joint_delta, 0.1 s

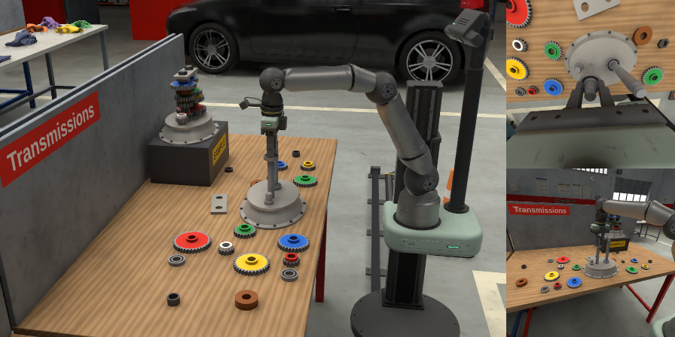R joints 64 23 1 64 0 92 29, 284 -486 216, 1 -2 -100, -100 3 -1, 28. Torso joints 318. Camera 1920 -252 863, -91 -16 -39, -17 99 -2

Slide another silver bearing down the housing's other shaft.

R491478496563484435507500 T499
